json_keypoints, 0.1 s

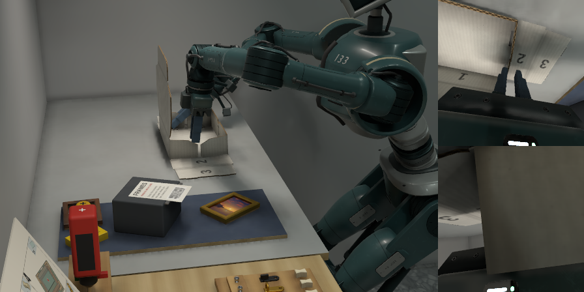R 543 -192 822, 74 13 -66, -17 99 0, 2. L 483 33 867, 12 1 -99, -15 99 -1, 16. Base. Camera 485 1681 1505, -4 -93 -38, -100 4 -1
{"right": {"points": [454.2, -208.0, 901.2, 545.0, -203.2, 822.0, 541.2, -181.2, 822.1]}, "left": {"points": [467.7, 32.0, 986.3, 479.8, 51.1, 867.1, 485.3, 15.1, 867.4]}, "base": [0.0, 0.0, 0.000]}

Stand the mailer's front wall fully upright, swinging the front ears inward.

{"right": {"points": [454.2, -208.0, 894.0, 545.7, -202.9, 815.9, 542.5, -183.2, 816.0]}, "left": {"points": [465.0, 78.6, 993.1, 470.4, 87.1, 873.1, 473.5, 66.9, 873.6]}}
